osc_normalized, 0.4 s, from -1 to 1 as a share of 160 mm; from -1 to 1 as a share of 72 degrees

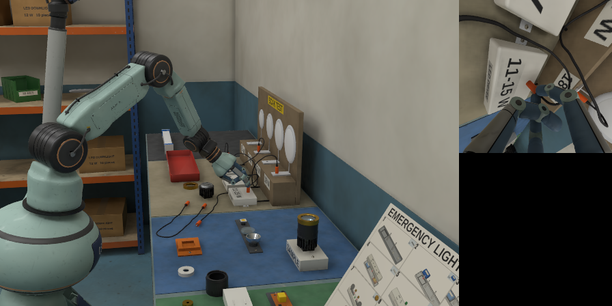R 564 317 58, 71 -13 -70, 68 -14 72, 15, tips 0 28 101, 8 5 144, -8 5 144. Base. Camera 180 -1383 673, 18 95 -27, 98 -19 0

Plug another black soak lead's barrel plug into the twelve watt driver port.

[0.001, 0.001, 0.032, 0.000, 0.000, 0.000, 0.78, 0.000, 0.001, 0.013, 0.000, 0.000, 0.000, 0.000, 0.000, 0.000, 0.000, 0.000, 0.000]
